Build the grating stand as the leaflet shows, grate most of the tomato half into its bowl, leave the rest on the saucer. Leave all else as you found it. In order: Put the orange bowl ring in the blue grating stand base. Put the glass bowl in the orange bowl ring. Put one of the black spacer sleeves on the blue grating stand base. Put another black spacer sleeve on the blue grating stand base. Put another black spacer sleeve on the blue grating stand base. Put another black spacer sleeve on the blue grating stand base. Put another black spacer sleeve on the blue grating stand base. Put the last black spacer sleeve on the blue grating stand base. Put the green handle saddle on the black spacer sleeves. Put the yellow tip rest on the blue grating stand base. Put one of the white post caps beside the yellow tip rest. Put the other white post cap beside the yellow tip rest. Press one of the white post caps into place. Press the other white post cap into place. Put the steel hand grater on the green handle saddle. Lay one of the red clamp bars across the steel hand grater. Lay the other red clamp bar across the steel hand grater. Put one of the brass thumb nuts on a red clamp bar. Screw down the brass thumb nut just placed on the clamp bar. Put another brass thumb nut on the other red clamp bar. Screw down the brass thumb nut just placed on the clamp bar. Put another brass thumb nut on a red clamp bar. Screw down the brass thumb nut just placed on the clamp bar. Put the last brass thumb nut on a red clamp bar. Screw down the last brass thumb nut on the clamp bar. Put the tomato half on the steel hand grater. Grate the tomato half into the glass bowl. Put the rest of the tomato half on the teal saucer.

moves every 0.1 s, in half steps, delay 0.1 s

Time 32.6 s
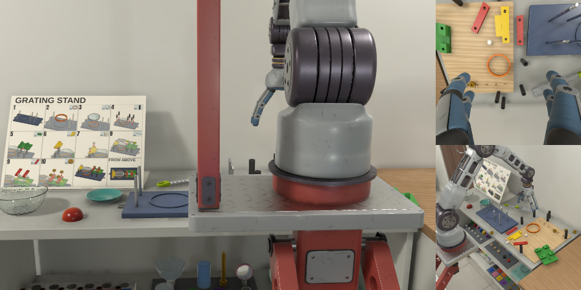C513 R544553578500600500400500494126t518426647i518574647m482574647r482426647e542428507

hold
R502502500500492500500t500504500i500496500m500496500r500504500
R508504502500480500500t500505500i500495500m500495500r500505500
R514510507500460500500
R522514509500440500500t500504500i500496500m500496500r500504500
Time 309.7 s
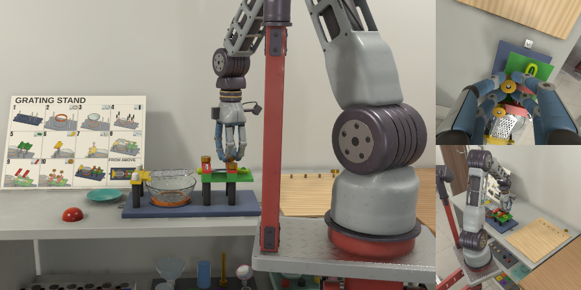C513 R508574557500600500538500407006t518489647i518512647m482511647r482489647e544446499

R500500500500550500500i500495500m500499499r500505499
R500500500500592500500t500507497i500494497m500492497r500507497
R500500500498616500500t500512495i500489494m500487494r500512494
R500500500498620500500t500515494i500485492m500481491r500517491
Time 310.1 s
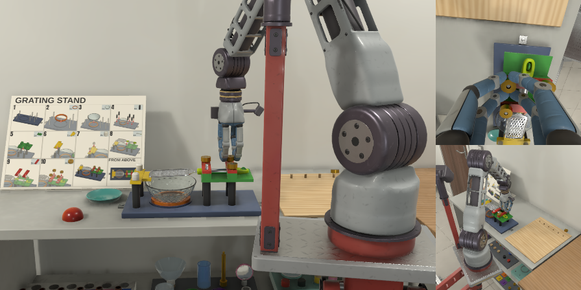C513 R508574557500600500507500400000t518491647i518507647m482508647r482494647e544446499

R500500500500622500500i500486492m500482491
R498498500500622500500t500509496i500488494m500486493r500513493
R498498500500622500500t499510495i500487493m500485492r500514492
R500498500500622500500
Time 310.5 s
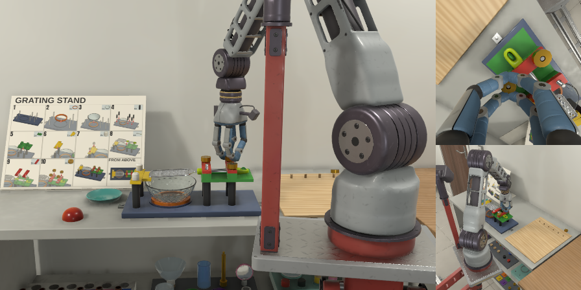C513 R508574557500600500430500429000t519497645i518504645m482503645r482497645e544446500

R500498500500622500500
R500498500500622500500
R498498500500620500500
R498498500500620500500
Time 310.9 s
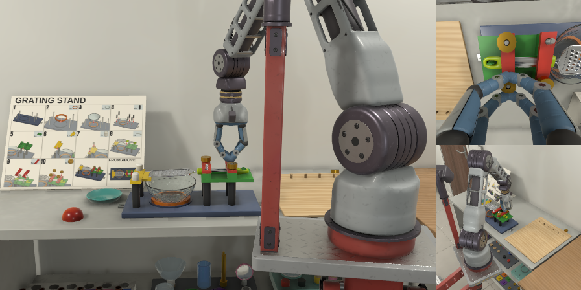C513 R508574557501600500401501516000t519497645i518504645m482503645r482498645e544446500

R500498500500622500500
R500498500500622500500
R498498500500622500500
R498498500500622500500
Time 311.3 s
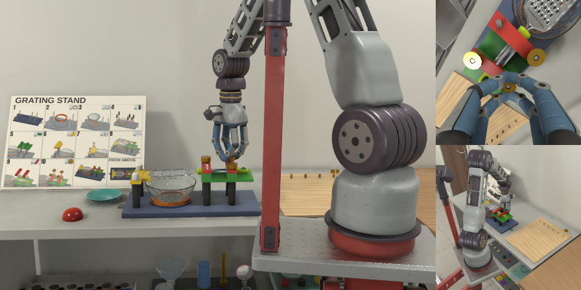C513 R508574557501600500437501578000t519497645i518504644m482503645r482498645e544446500

R498498500500622500500
R498498500500622500500
R498498502500622500500
R498498502500622500500
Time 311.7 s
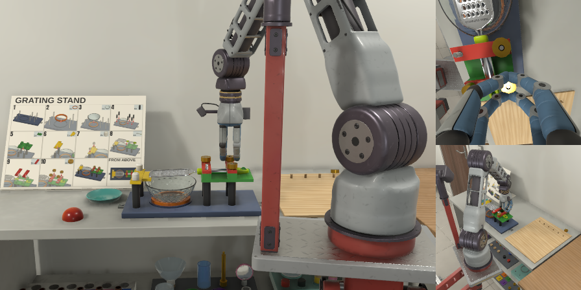C513 R508574557501600499517501599000t519498645i518504644m482503645r482498645e544447500

R498498502502622500500
R498496502502622500500
R498496502502622500500
R500498502500622500500
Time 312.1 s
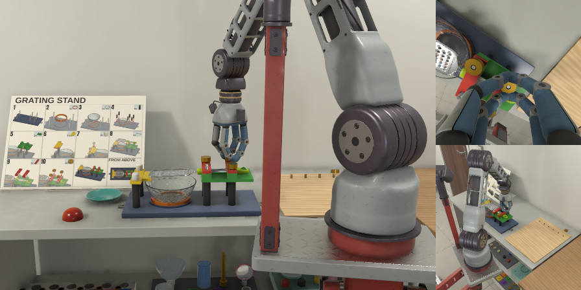C513 R508574557501600500585500553000t519498645i518504644m482503645r482498645e544446500

R500498502500620500500
R500496502500620500500
R500496502500622500500
R500496500500614500500
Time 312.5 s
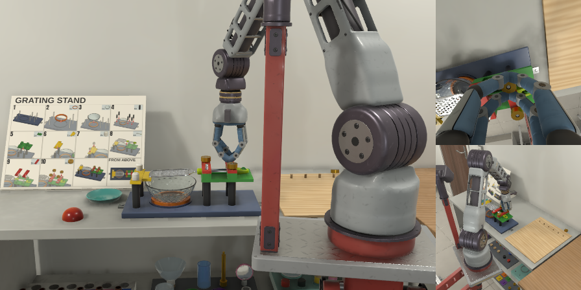C513 R508574557501600499596499472000t519498645i518504645m482503645r482498645e544447500

R500496500500576500500
Rt499508496i500489495m500488494r500512494
Rt499506497i500492496m500490495r500509495
hold
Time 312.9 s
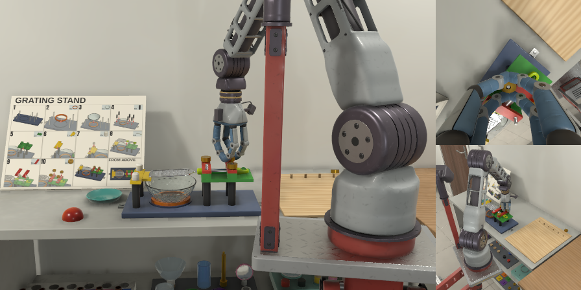C513 R508574557500600499567499426000t519498645i518504645m482503645r482498645e544446500

hold
Rr500509496
hold
R500494502
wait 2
Ri500491496r500510495
R500494500502492500500t499502499i500495498m500495497r500505497
R500494500502450500500t499493501i500504500m500505500r500494500
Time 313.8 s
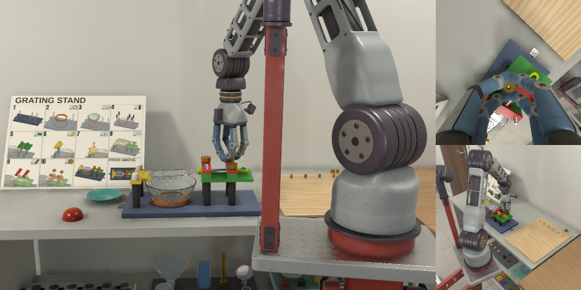C513 R508574557500600499567499426000t519498645i518505645m482503645r482497645e544446500

R500494500500406500500t499487501i500510501m500512501r500488501
R500496502500382500500t499487501i500511501m500513501r500487501
R500498500500378500500t500489501i500509501m500513502r500489501
R502500500500376500500t500496501i500505501m500509502r500495501
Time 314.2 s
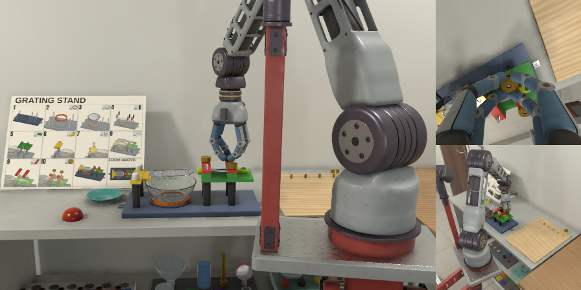C513 R507573557500600500596500471010t518487646i518513646m482511646r482488646e544446499

R500500500500376500500i500501500m500502500r500499500
R500502500500376500500t500501500m500499500
R500502500500376500500i500499500
R500500498500374500500m500498500
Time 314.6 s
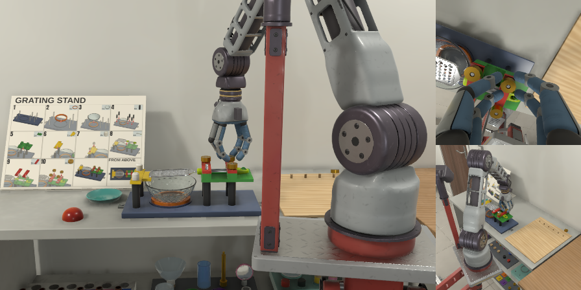C513 R507573557500600500585500553018t518483647i518517647m482518647r482483647e544446499

R500500500500374500500t500501500
R500500500500376500500
R500500500500376500500
R500500500500376500500
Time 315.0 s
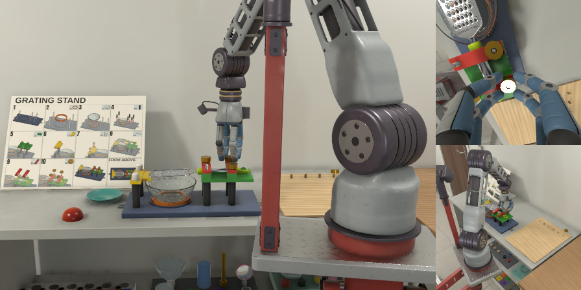C513 R507573557500600500514500599016t518484647i518516647m482516647r482484646e544446499

R500500500500376500500
R500500500500376500500
R500500500500376500500
R500500500500376500500
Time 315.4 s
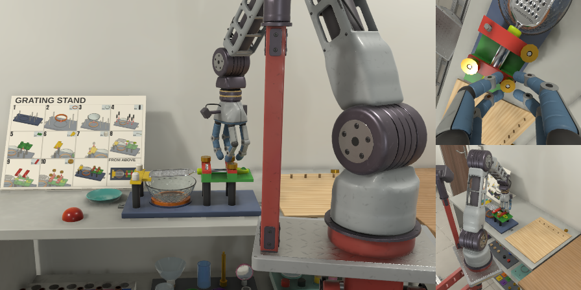C513 R507573557500600500426500567016t518484647i518516647m482516647r482484646e544446499

R500500500500376500500
R500500500500376500500
R500500500500376500500
R500500500500376500500
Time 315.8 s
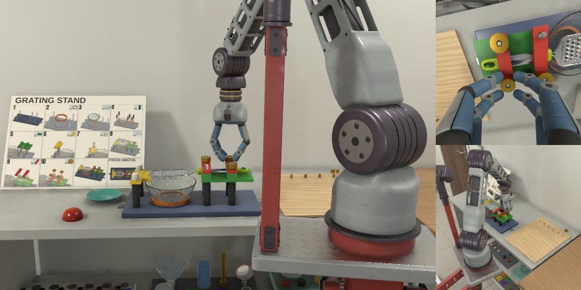C513 R507573557500600500400500498016t518484647i518516647m482516647r482484646e544446499

R500500500500376500500
R500500500500376500500
R500500500500384500500
R500500500500424500500
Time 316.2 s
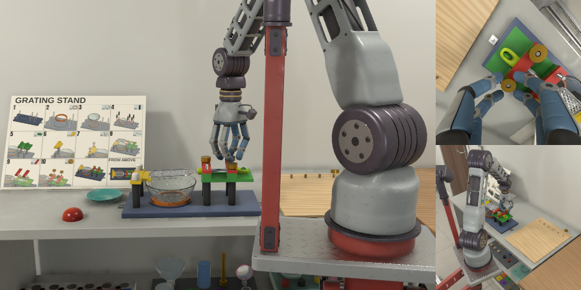C513 R507573557500600499436500423016t518484647i518516647m482516647r482484646e544446500

R500500500500468500500
hold
hold
hold
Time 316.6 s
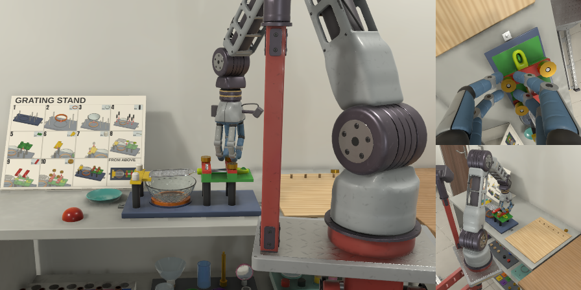C513 R507573557500600499466499406016t518484647i518516647m482516647r482484646e544446500

hold
R500502500
R500504500
hold
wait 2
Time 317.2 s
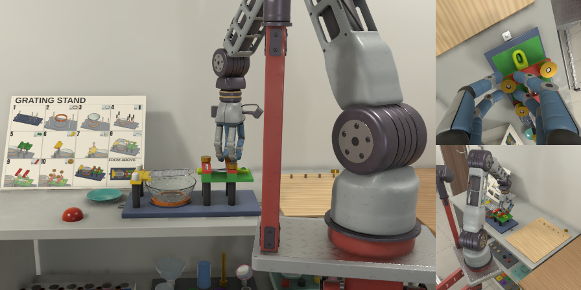C513 R508574557500600499466499406016t518484647i518516647m482516647r482484646e544446500

Rt500504500i500496500m500496500r500503500
R500500500502502500500t500505500i500495500m500495500r500505500
Rt500505500i500495500m500495500
R500500500500502500500t500505500i500495500m500494500r500505500
R500500500500504500500t500505500i500495500m500494500r500505500
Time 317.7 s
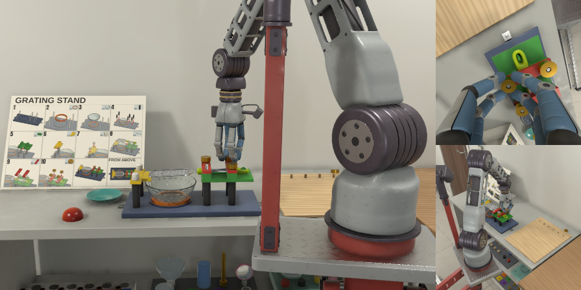C513 R508574557500600500465500406007t518489647i518512647m482512647r482488646e544446500

R500500500500512500500t500501500i500494500m500494500r500505500
R500500500500550500500i500499499m500494499r500505500
R500500500500592500500t500499499i500500499m500495499r500505500
R500500500500618500500t500515493i500481490m500481490r500517491
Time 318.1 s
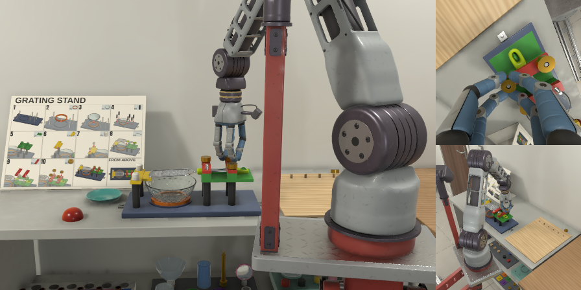C513 R508574557500600500444500417002t519490647i518508647m482507647r482493647e544446500

R500500500500622500500t500527485i500465478m500465476r500532478
R500500502500624500500t500534478i500456465m500455462r500542464
R500498500500624500500i500459466
R500498500500624500500i500461468m500458464r500538468
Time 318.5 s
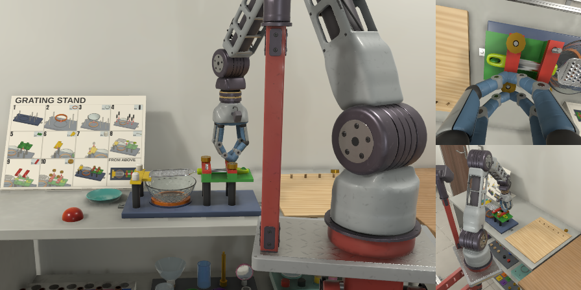C513 R508574557501600500401501487000t520496645i518502644m482504646r482498644e544446500

R500498500500624500500
R500498500500624500500r500537469
R500498500500624500500
R500498500500624500500
